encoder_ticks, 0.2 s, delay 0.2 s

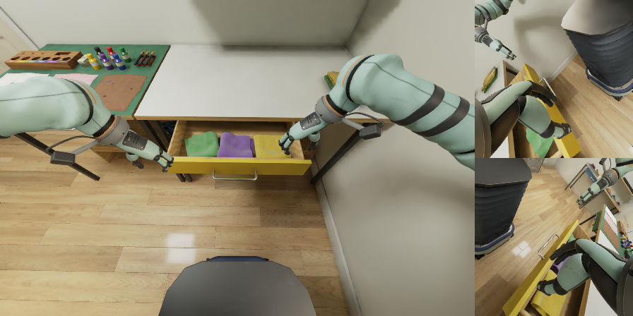R joints 72 67 -43 115 128 -96 0, 465 -168 875, 1 -20 -98, 0 98 -20, 44, tips 13 11 104, 18 68 105, 3 68 105. L joints 99 91 -84 126 132 -66 -23, 416 222 864, 1 20 -98, 0 98 20, 46, tips 13 -10 104, 18 -68 105, 3 -68 105. Torso joints 134. Base. Head 0 41. Camera 210 -1 1226, 54 0 -84, 0 -100 0
2872,2810,1560,3352,3504,958,2049,44,13,11,104,18,68,105,3,68,105,3172,3085,1089,3485,3549,1296,1789,46,13,-10,104,18,-68,105,3,-68,105,134,0,0,2048,2049,2519

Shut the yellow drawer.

2872,2816,1563,3362,3504,960,2055,45,13,11,104,18,68,105,3,68,105,3174,3092,1091,3495,3548,1297,1793,46,13,-10,104,18,-68,105,3,-69,105,134,0,0,2048,2048,2518
